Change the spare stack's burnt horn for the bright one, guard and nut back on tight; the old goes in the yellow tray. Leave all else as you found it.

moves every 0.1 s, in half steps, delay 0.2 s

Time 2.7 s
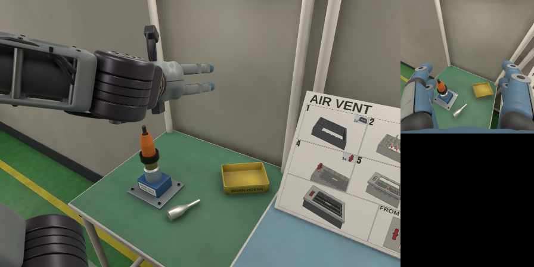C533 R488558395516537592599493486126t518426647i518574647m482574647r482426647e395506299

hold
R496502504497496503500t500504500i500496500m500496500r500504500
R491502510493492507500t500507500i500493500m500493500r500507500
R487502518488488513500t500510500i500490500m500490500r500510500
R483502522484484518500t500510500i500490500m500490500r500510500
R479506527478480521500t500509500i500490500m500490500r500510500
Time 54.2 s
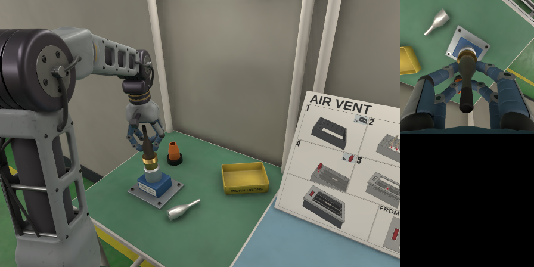C533 R456625433500600500400500494025t518480646i518521646m482505640r482495640e442530344

R486498485500380500500
R489498485499388499500
R494498489499428499500
hold
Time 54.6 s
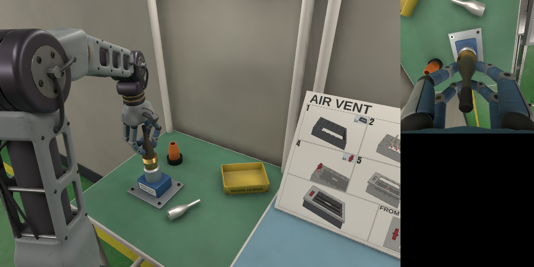C533 R452625431500600501442500419025t518480646i518521646m482505640r482495640e441530342

R499498499500496500500
hold
hold
R500500500500500500500
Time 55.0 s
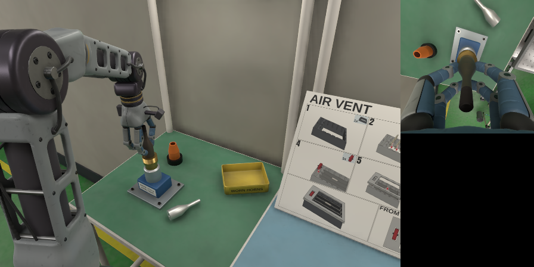C533 R452625430500600500471500404025t518480646i518521646m482505640r482495640e441530340

hold
hold
hold
R500500500500500500500
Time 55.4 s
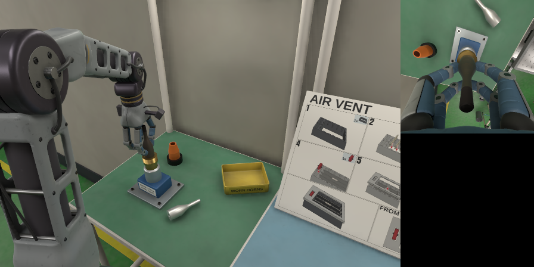C533 R452625430500600500471500404025t518480646i518521646m482505640r482495640e441530341

hold
Rm500477485r500523485
Rm500478485r500522485
Rt500530485i500458476m500479486r500521486
R500500500500502500500t500515494i500478491m500491494r500509494
R500498500500506500500t500499500i500499500m500503500r500497500
R500498500500508500500i500501500m500504500r500496500
R500498500500508500500m500504501r500496501
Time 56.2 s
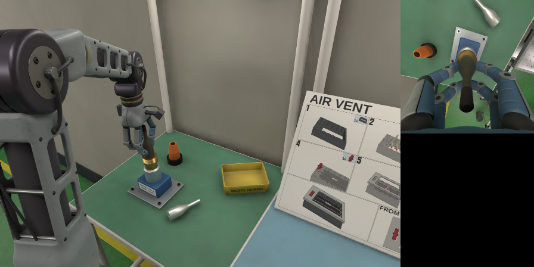C533 R452625430500600500471500404026t518479646i518521646m482505640r482495640e441530341

R500500500500506500500t500500499
R500500500500506500500i500501500
R503500506500536500500t500496500i500505500m500506501r500494501
R506500511500582500500t500493500i500507500m500515504r500485504
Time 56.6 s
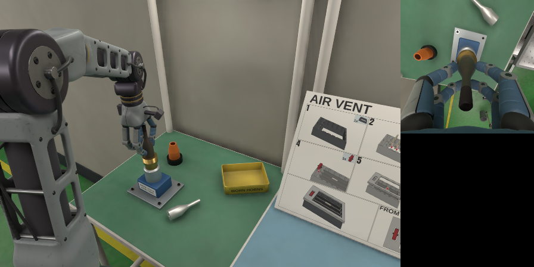C533 R452625430500600500466500406031t518476646i518523647m482509641r482491641e441530341

R511500512500612500500i500505500m500516504r500484504
R515500511501620499500t500497500i500502500m500513504r500487504
R517500508501622499500t500501500m500507502r500492502
R517500505501622501500m500504501
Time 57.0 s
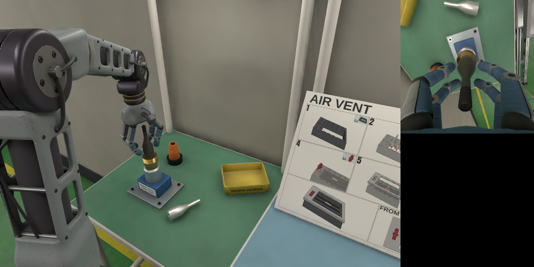C533 R453625432500600500418500443043t518470646i518528647m482523645r482477645e442530343

R518500500501622501500m500502501r500498501
R520500496500622500500
R515500492500622500500
R514500488500622500500
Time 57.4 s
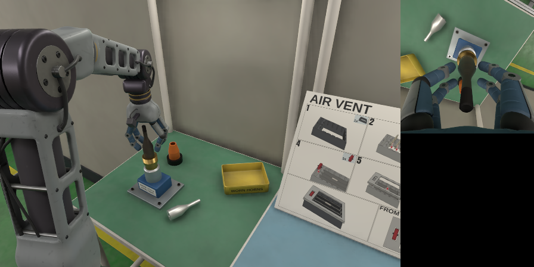C533 R458625433500600500408500540041t518471646i518528647m482528647r482471646e443530344

R511500485500622500500
R509500484500622500500
R503500481501622499500
R499500480501622499500
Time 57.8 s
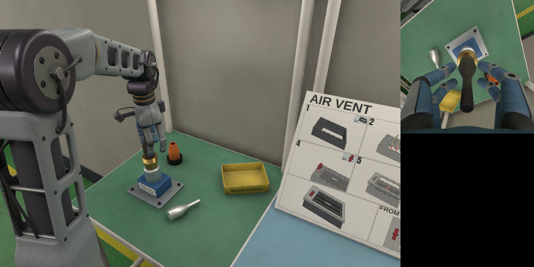C533 R460625430500600500463500593041t518471646i518528647m482529647r482471647e443530342

R495500482500622500500
R492500485501622501500
R488500486501622501500
R485500489500622500500
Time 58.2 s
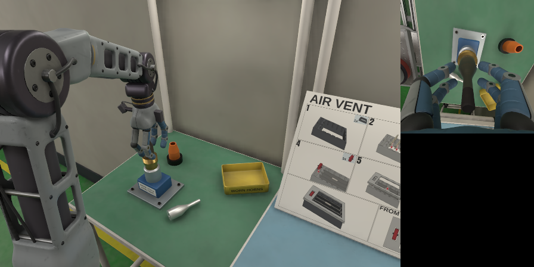C533 R460625426500600500550500586041t518471646i518528647m482528647r482471647e442529339

R484500494500622500500
R483500495500622500500
R482500500500622500500
R482500505500622500500
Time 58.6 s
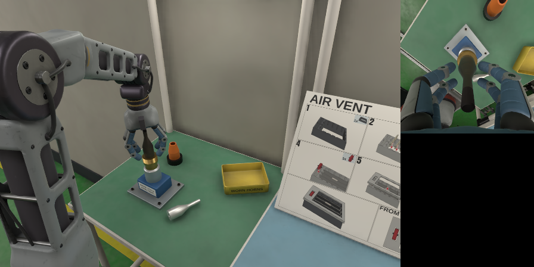C533 R457625424500600500599500515041t518471646i518528647m482528647r482471647e441529336

R483500509501622499500
R486500512501622499500
R489500515501622501500
R494500516501622501500
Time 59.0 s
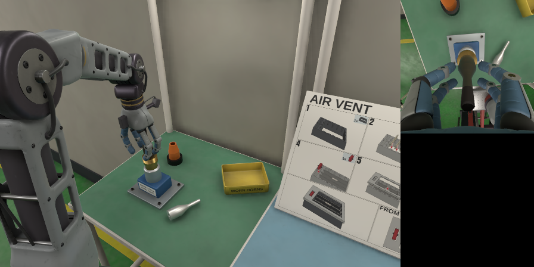C533 R453625426500600500573500432041t518471646i518528647m482528647r482471647e441529336

R496500513500592500500
R497500506500544500500
hold
hold
